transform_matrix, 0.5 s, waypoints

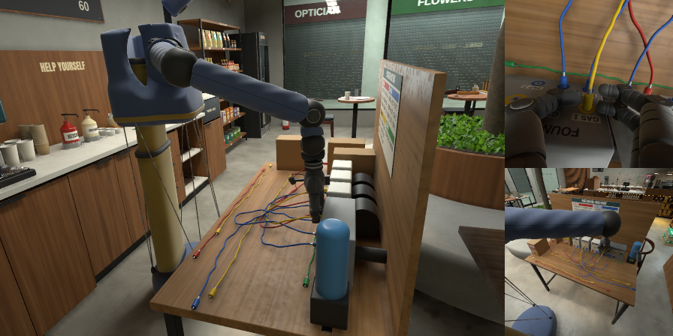R 704 -794 109, 6 -3 -100, 19 98 -1, 26, tips 0 -25 158, 15 24 160, -15 24 160. Base. Camera 543 -1743 637, -5 94 -34, 100 4 -5
matrix: -0.980 0.190 0.063 0.704 0.188 0.982 -0.025 -0.794 -0.067 -0.013 -0.998 0.109; gripper: 0.026; thumb: 0.000 -0.025 0.158; index: 0.015 0.024 0.160; middle: -0.015 0.024 0.160
base: 0.000 0.000 0.000

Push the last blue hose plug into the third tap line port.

matrix: -0.980 0.190 0.063 0.655 0.189 0.982 -0.024 -0.787 -0.066 -0.012 -0.998 0.155; gripper: 0.027
